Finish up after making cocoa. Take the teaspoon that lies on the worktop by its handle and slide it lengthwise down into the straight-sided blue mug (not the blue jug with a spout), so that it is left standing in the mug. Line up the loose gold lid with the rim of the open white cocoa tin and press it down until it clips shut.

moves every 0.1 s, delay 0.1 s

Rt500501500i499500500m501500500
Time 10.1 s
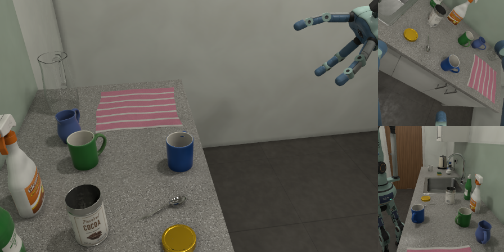C534 R569571418418556488479489597142t500418647i571541647m429541647e610520341

R495503499499499499500t500512500i490494500m510494500
R488508498498497498500
R479515496497495497500t500510499i491495499m509495499
R472520495497494495500t500507499i491495499m509495499
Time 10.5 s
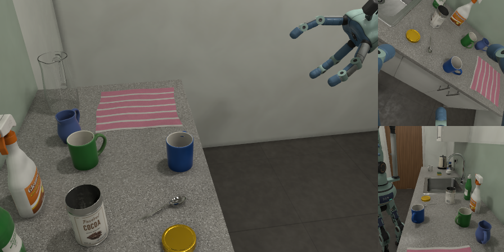C534 R565574418419557485475491596125t500429647i561535647m439535647e610520342

R466523494497493493500t500506500i490495500m510495500
R461526492497493491500t500505500i490494500m510494500
R459528492498493490500t500506500i489494500m511494500
R457529492500493489500t500507500i490494500m510494500
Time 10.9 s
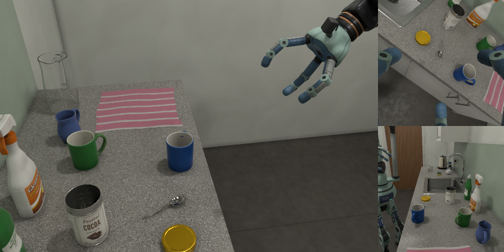C534 R550585414429565473464499593104t500437647i550529647m450529647e609520348

R457529492501494488500t500508500i490494500m510494500
R456530491502494487500t500508500i490494500m510494500
R457529491504494487500t500509500i490494500m510494500
R456530491505495487500t500509500i490494500m510494500
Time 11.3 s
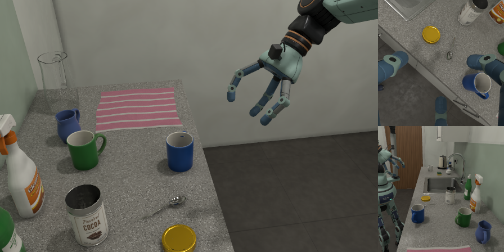C534 R529600410448579468454506589075t500448646i537521647m463521647e601524357

R457529491506496487500t500511500i490494500m510494500
R457529491507496488500t500512500i489494500m510494500
R456529491508496488500t500512500i489494500m511494500
R457529491508497489500t500512500i495497500m506497500
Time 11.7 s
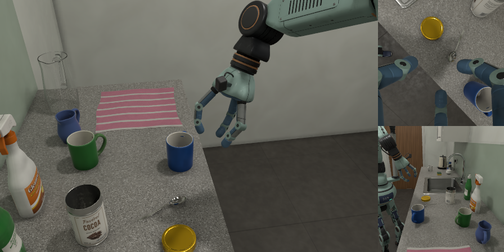C534 R512612407465589472450507586051t500460647i526515647m473515647e592528362

R457530490509498490500t500512500i495497500m505497500
R456530490510498490500t500512500m503498500
R457530490509498491500t500504498i492495497m508495497
R459532491509499492500t500513494i480488489m520488489
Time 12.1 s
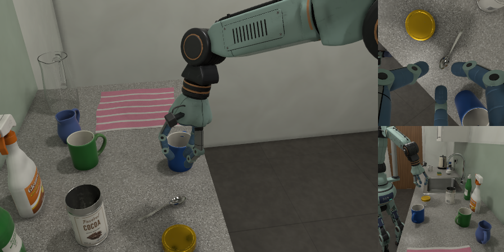C534 R494625403481597483448505585032t500475647i520512647m480512647e575536366

R460535491509499492500t500504499i495497498m505497498
R463536491509500493500t500511497i490494495m510494495
R468537492508500494500t500496504i511507506m489507506
R475535495506500495500i510506505m490506505
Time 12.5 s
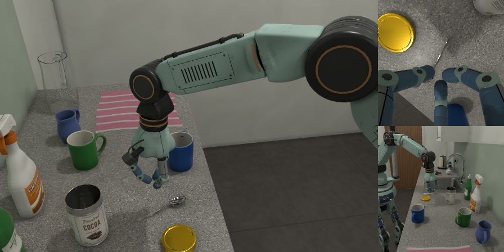C534 R477641399494600496447500585007t500484643i508505641m492505641e558550366

R484531497503500497500t500494503
R491525498501500498500
R496517499501500498500
hold
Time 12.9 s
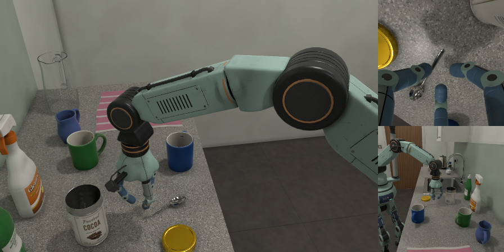C534 R470654398500600500447500585028t500478647i519511647m481511647e546563366

hold
hold
R501502500
R500510499
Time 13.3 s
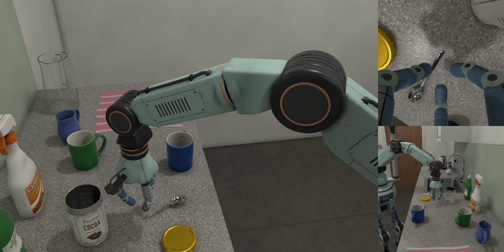C534 R471654398500600501447500585028t500478647i519511647m481511647e546563366

R500518499500501501500
R500522499
R500522499
R500517499
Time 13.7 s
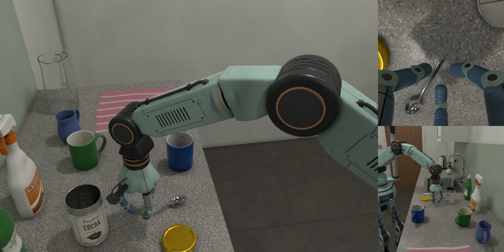C534 R471663397499600500448499585028t500478647i519511647m481511647e545566367

R500510500
R500505500
hold
hold
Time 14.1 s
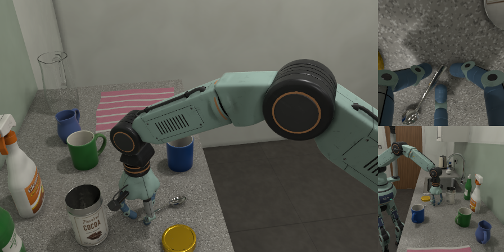C534 R470665397499600501448499585028t500478646i519511647m481511647e544567367

Rt500505500i496498500m504497500
hold
Rt500505500i496497500m505497500
R500501500499500500500t500505500i496497500m505498500
Rt500505500i496497500m505498500
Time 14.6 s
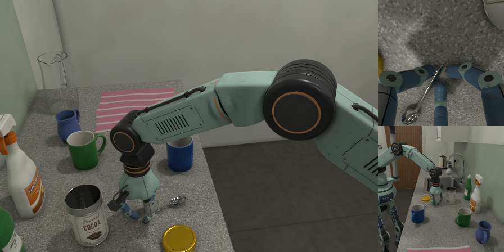C534 R470665397499600500448499585019t500483646i515509647m485508647e544567367

Rt500505500i495498500m505498500
Rt500505500i495498500m505497500
Rt500505500i495498500m504497500
Rt500505500i495497500m504497500
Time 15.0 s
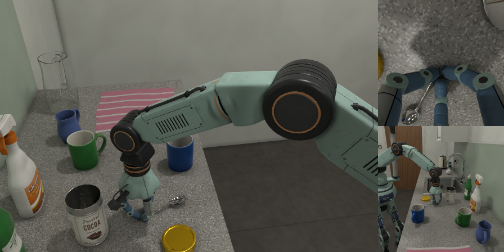C534 R470665397499600500448500585007t500489647i510506647m490506647e544567368

Rt500505500i495497500m505497500
Rt500505500i495497500m505497500
Rt500504498i494496497m506496497
Rt500512494i485491491m514491491
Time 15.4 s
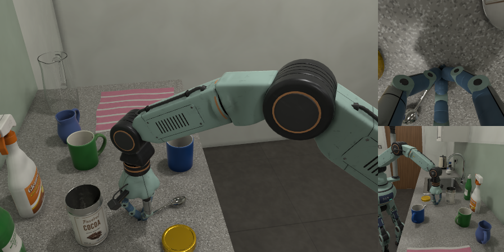C534 R470665397499600500448500585000t500493648i508505648m494505648e544567367

Rt500518490i478487484m521487484
R501500500500500500500t500519489i477486483m522487483
R501494501501500501500m521486484
R500486501501500502500
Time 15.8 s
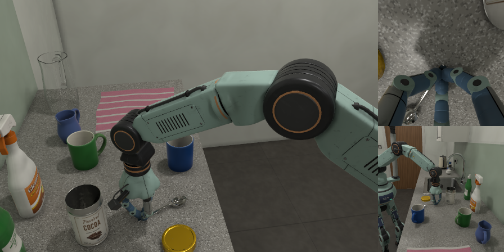C534 R471665397499600500448499585000t500494647i506505648m495505647e544567367

R500479501501500502500
R501474504501502504500
R502470507501504508500
R503468509501506511500
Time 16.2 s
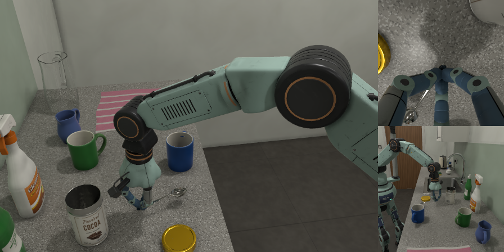C534 R471653399491600502451494587000t500494647i506505647m495504647e550558366

R504466512501508513500
R505467515500510514500
R505470517499510515500
R505473518499510515500
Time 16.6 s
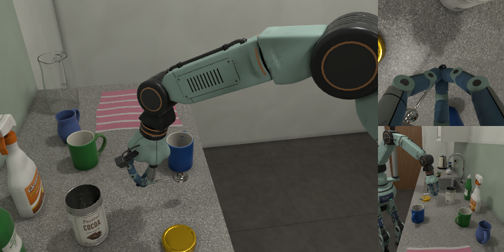C534 R472640405473596505464485592000t500494647i506505647m495504647e559548366

R505475518499510514500
R505477520499510515500
R505478521499511515500
R505480521498510515500
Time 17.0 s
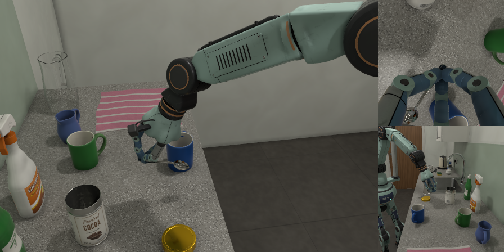C534 R473629413453588509483481597000t500494647i506505647m495504647e569540366

R504481522498510515500
R505482524498510515500
R506482524498510515500
R506483525498509516500
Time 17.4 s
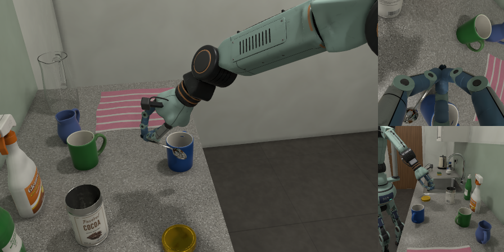C534 R476620425434574516504482598000t500494647i506505647m495504647e578535366

R506483527497509516500
R506484528497509516500
R505483530497509516500
R506484531498508515500
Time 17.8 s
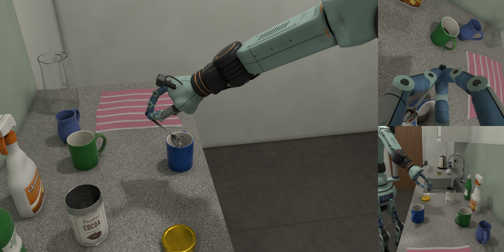C534 R478613436422559522519489597000t500494647i506505647m495504647e581534368

R506487530498507514500
R505492529498507513500
R504499527498506510500
R504507522498504506500
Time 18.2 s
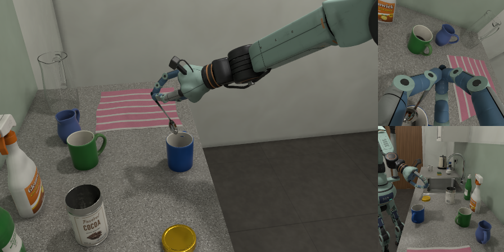C534 R480608449415544529531497595000t500494647i506505647m495504647e582536373

R502512512
R500510504499501501500
R500505501
hold
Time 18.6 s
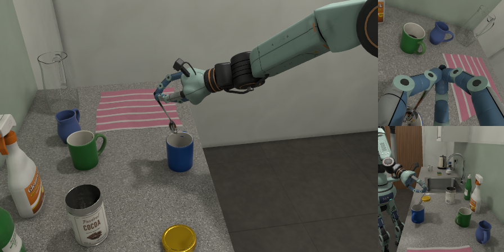C534 R481612454414541531534500594000t500494647i506505647m495504647e580539378

hold
hold
R500508500
R501516500
R503523500
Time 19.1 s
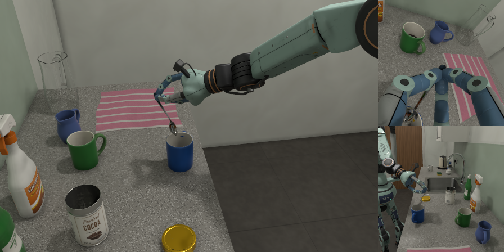C534 R481613454414541531534500594000t500494647i506505647m495504647e580540378

R505527499499500499500
R506531498499500497500
R506530498499500496500
R505527498499500496500
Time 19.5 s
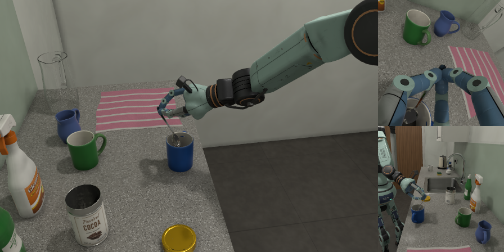C534 R483625454415543530534500594000t500494647i506505647m495504647e578543381

R505523498499500496500
R504518498499500497500
R503513499499500498500
R502510499499500498500
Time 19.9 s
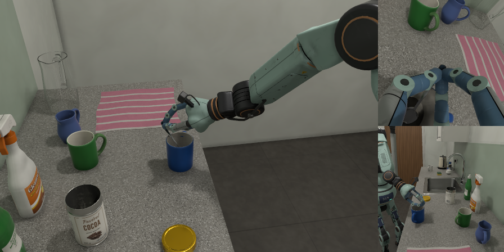C534 R485635453417548530534500594000t500494647i506505647m495504647e576546384

R501508499
hold
R500501500
hold
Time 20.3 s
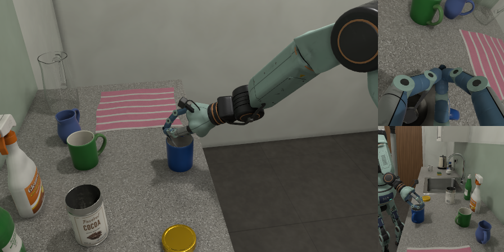C534 R485639453418550529534500594000t500494647i506505647m495504647e575547385

hold
R501496499t500512493i484489489m515490489
R502490498501500501500t500483502i511505501m489505501
R503484495t500455503i542523502m458523502
R502481492499500502500t500442500i548527501m452528501
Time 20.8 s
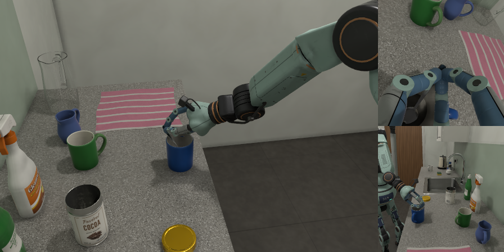C534 R486636452418549530534500594006t500487648i509505647m491505647e577545383

R498480486495501503500i543525498m457525498
R494480480491502503500t500477496
R490483475488502503500t500492498i511506497
R487488474485502503500
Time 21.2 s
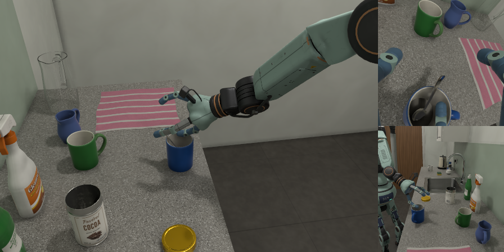C534 R485628446417548527535508593112t500435647i555532648m445532648e579541378

R485493474484502503500
R485496475484502503500
R485498475483503502500
R486499477483503501500
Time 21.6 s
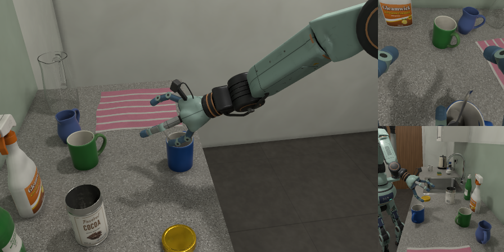C534 R479624434415549519537531588119t500432647i559534647m442534647e578538374

R485500477482503500500
R485501478482503500500
R486502478483503500500
R486503478483503500500
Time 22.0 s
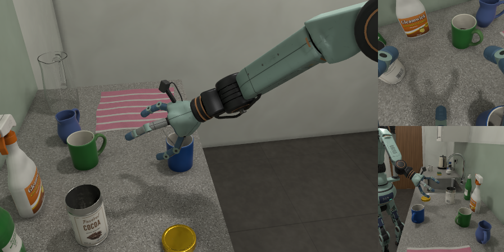C534 R472624424415552509541553574120t500432647i559534647m441534647e576538372

R485502478483503499500
R485502478483504498500
R485503477483504498500
R485503477483504498500
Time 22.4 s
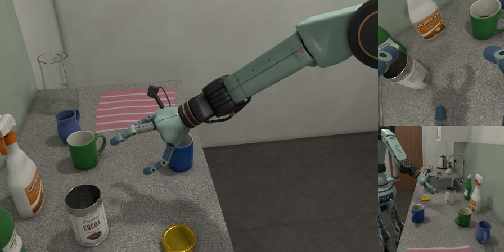C534 R465626413417555499546571553120t500432647i559534647m441534647e572540370

R484503476483503498500
R483502475484503497500
R482502474485503497500
R483503475486503497500
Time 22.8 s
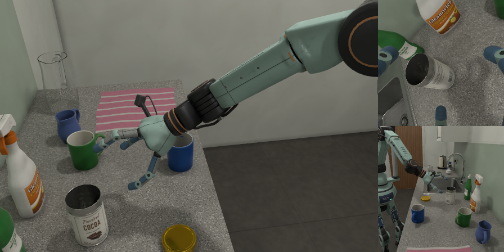C534 R458627401418557489551580532120t500432647i559534647m441534647e568542368

R484503476487502497500
R485502477489501497500
R487502481493500498500
R489502485497499500500
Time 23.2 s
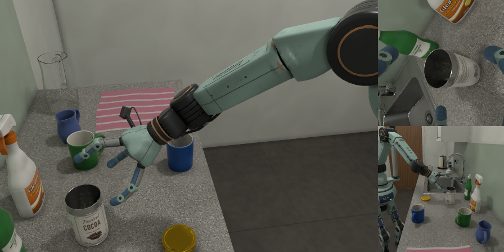C534 R451628392420558482555582517120t500432647i559534647m441534647e564544367

R494501491
R498500497499499500500
hold
hold
